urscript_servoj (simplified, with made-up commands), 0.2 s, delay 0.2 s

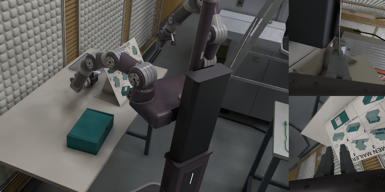R joints 3 -11 32 117 5 14 -7, 434 -204 333, 47 -1 -88, 0 100 0, 18. L joints 13 84 19 49 -76 -71 -63, 632 115 97, 56 -81 -18, 10 -14 98, 0. Torso joints 856. Base. Camera -893 948 1125, 64 -53 -55, -57 -81 11
right: servoj([0.0523, -0.1858, 0.5618, 2.0369, 0.0787, 0.2410, -0.1205])
right: rq_move(207)
left: servoj([0.2345, 1.4737, 0.3353, 0.8605, -1.3197, -1.2473, -1.1036])
left: rq_move(255)
set_torso([0.856])
set_base([0.000, 0.000, 0.0000])

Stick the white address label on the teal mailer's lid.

right: servoj([0.0522, -0.1850, 0.5612, 2.0359, 0.0781, 0.2420, -0.1199])
left: servoj([0.2672, 1.2025, 0.4028, 1.0565, -1.3538, -1.2623, -1.0922])
set_base([0.000, 0.000, -0.0001])
